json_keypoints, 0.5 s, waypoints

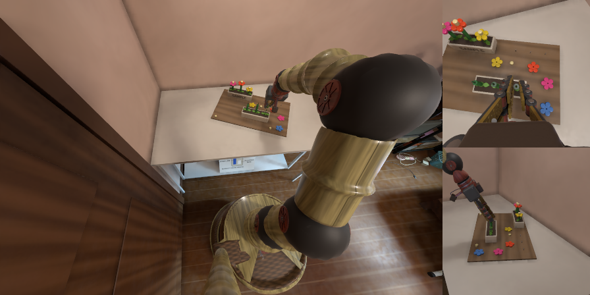R 619 -203 136, 47 -16 -87, -32 -95 0, 11. Camera 41 178 730, 50 -9 -86, -18 -98 0
{"arm": {"points": [563.2, -183.1, 240.4, 624.2, -187.7, 136.0, 614.1, -217.5, 136.1]}}

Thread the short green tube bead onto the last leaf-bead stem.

{"arm": {"points": [561.6, -184.0, 235.2, 621.3, -192.9, 131.0, 615.0, -212.1, 131.0]}}
